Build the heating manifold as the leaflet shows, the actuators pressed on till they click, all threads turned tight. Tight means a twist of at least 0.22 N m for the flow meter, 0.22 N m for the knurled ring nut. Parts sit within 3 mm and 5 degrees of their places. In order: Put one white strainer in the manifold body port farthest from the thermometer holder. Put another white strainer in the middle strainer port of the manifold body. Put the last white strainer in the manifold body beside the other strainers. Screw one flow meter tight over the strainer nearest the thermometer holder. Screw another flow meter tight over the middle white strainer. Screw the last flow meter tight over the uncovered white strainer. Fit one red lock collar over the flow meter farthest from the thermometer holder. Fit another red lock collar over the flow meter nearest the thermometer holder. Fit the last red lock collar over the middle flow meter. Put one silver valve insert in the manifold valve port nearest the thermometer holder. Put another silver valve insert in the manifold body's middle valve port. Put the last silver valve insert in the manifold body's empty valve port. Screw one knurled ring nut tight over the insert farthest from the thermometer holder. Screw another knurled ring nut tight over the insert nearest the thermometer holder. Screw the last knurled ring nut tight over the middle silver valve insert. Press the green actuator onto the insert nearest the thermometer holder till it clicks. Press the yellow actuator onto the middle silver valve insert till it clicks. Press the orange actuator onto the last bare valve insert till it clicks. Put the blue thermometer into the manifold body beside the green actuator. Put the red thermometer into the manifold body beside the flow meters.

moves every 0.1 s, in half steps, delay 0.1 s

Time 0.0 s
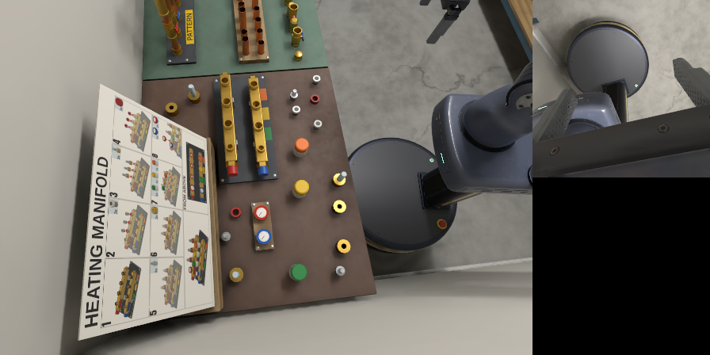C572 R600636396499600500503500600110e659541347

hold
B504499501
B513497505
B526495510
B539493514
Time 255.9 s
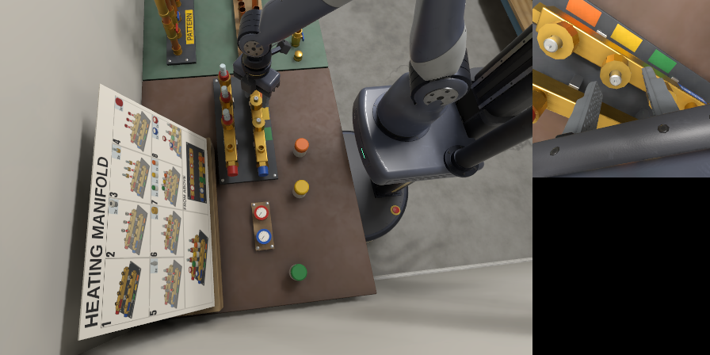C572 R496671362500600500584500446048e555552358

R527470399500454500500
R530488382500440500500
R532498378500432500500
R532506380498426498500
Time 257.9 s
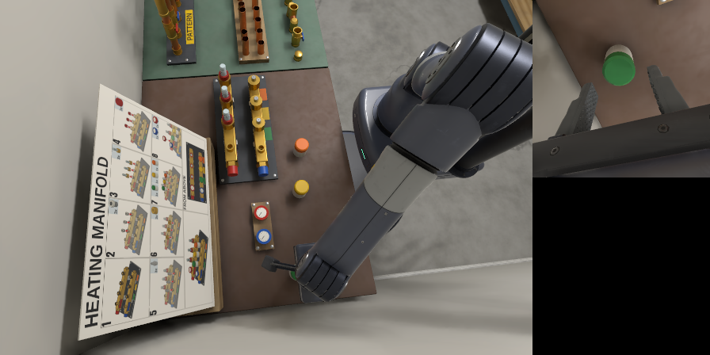C572 R526683249500600500489500599059e561568301

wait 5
R500498502
hold
hold
R500512502
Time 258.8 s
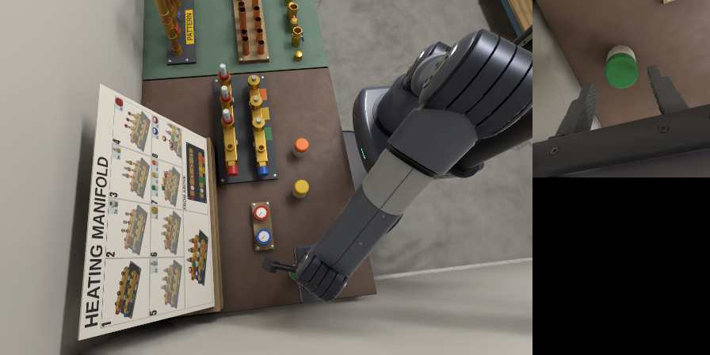C572 R526684249500600500489500599059e561569301

R498528502
R498540504
R498542504
R500532502
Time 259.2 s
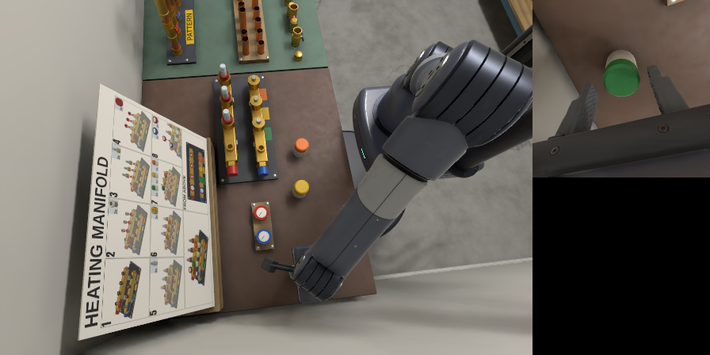C572 R525691249500600500489500599059e558573298

R500520502500500500472
R502510502
R502506502
hold
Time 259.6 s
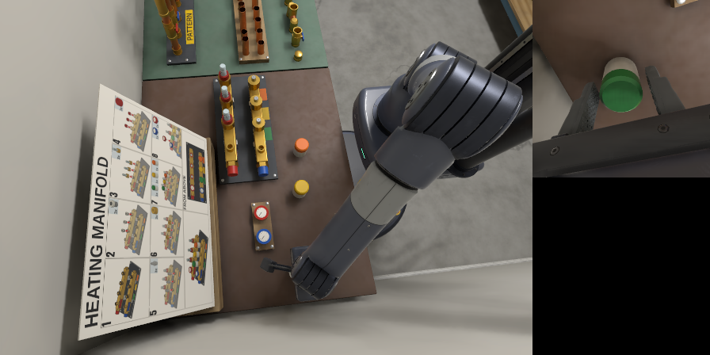C572 R525695249500600500489500599045e557575297

R500500502
hold
hold
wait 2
R500484502
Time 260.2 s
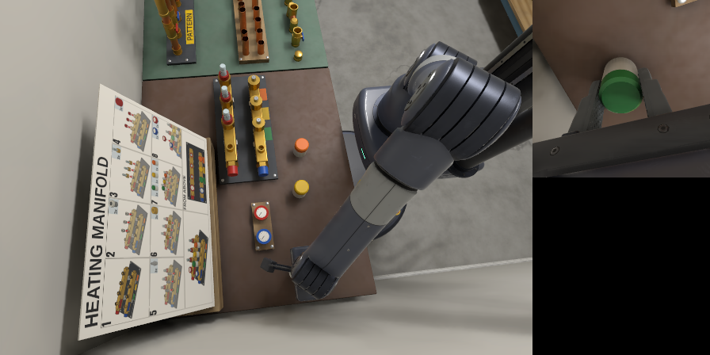C572 R525695249500600500489500599039e557575297

R500462504
R497432514
R493412528
R485414559
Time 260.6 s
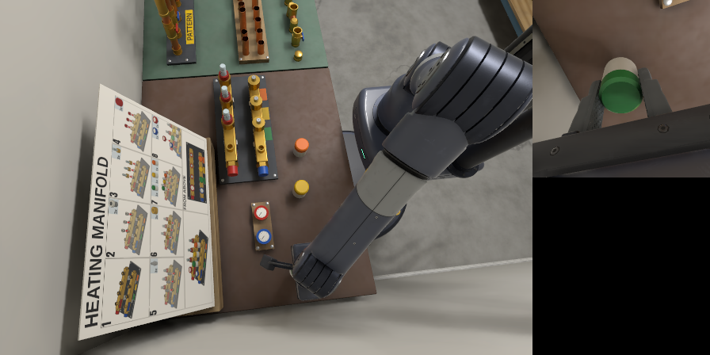C572 R524682252500600500489500599039e561567303

R478432587
R473450607
R472468612
R470476618
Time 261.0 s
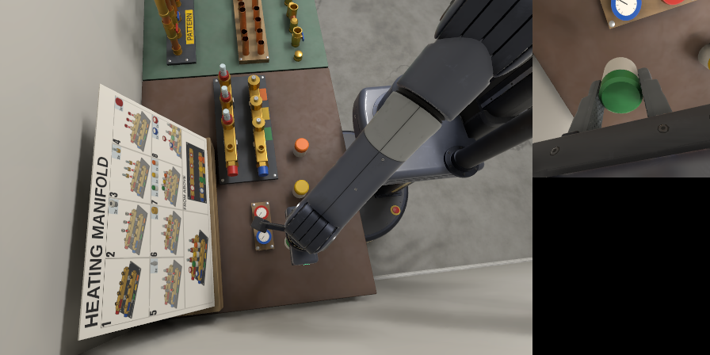C572 R518671273500600499489501599039e562556319

R470480616
R470482616
R470482618
R470482620
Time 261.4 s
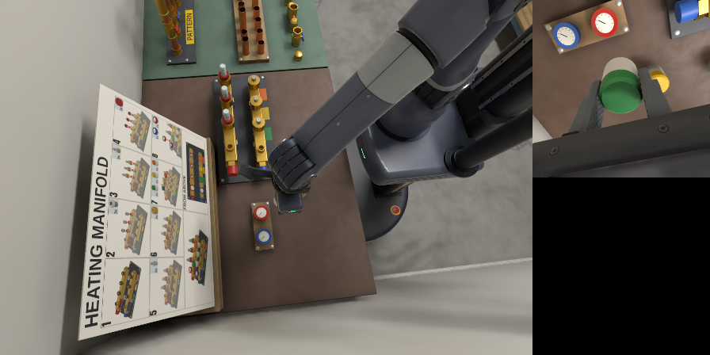C572 R512667298500600500489500599039e563551332

R470484620
R470486616
R470488616
R470490616
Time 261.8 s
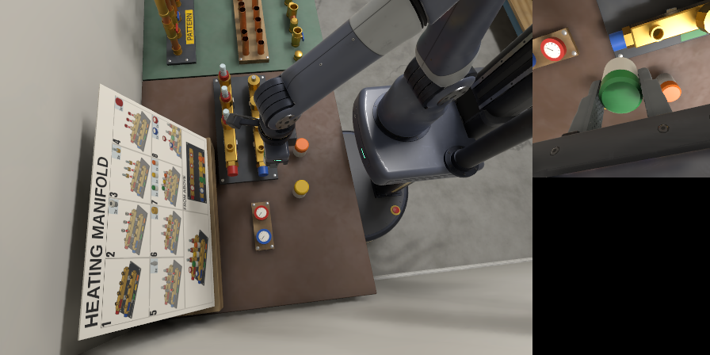C572 R505664323500600500489500599039e564549343

R470494616
R473500601
R476506585
R485510555
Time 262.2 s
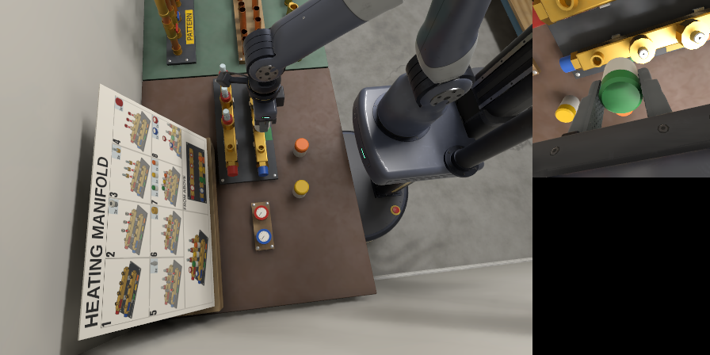C572 R499664345500600500489500599039e561549351

R492512530
R497508512500500500500
hold
hold
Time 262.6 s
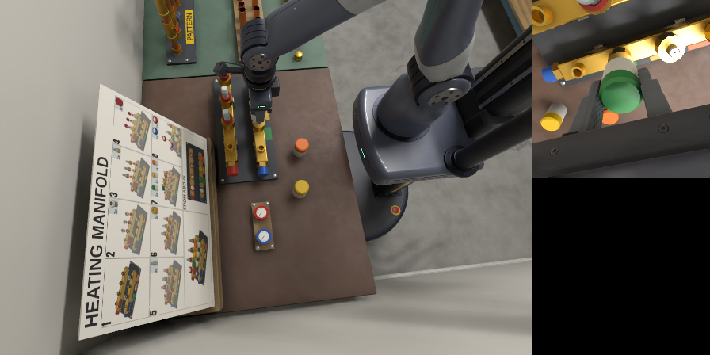C572 R498666349500600500489500599039e559550353

hold
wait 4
R502508500
R502518500
R502522500
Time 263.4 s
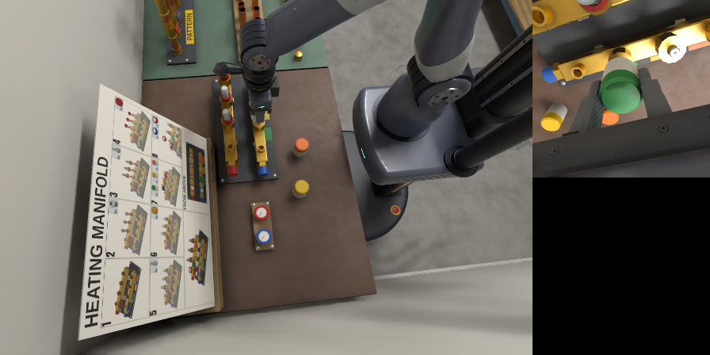C572 R498667349500600500489500599039e558550353

R500522500
R502524500
R502522500
R502512500
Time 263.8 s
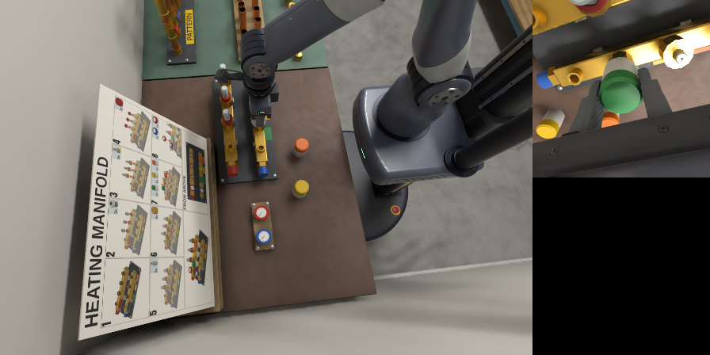C572 R498673348500600500489500599039e555552352

R500504500500500500500
hold
hold
R502512500
R502520500
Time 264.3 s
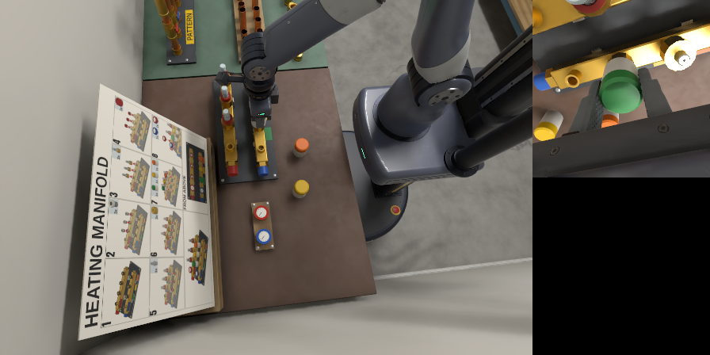C572 R498673349500600500489500599039e554552352

R502526500
R502530500
R502532500
R502530500
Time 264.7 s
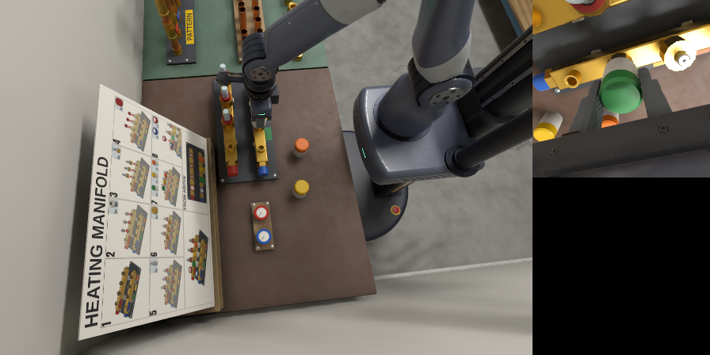C572 R498673349500600500489500599039e554552352

R502520500
R502510500
R500502500
R500496500
